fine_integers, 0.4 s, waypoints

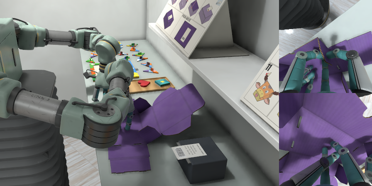R 456 -18 784, 5 17 -98, 0 99 17, 33, tips 0 34 130, 14 17 155, -16 7 155. L 396 107 807, -9 -7 -99, 1 100 -7, 0, tips 0 10 132, 5 -4 132, -6 -4 132. Base. Camera 381 -949 1386, 13 89 -44, 99 -14 1
45583,-1834,78360,96,30825,2574,3291,0,3378,12985,1376,1742,15466,-1591,701,15521,39644,10682,80668,-142,-30517,1106,6,0,1043,13217,483,-432,13194,-575,-432,13160,0,0,0

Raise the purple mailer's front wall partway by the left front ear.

45561,-2076,76370,150,30934,2199,3479,0,3390,12974,1790,1071,15667,-1949,919,15608,42800,10617,79170,-44,-29141,1083,649,0,-402,12015,-1412,823,11225,1174,720,11356,8,18,1
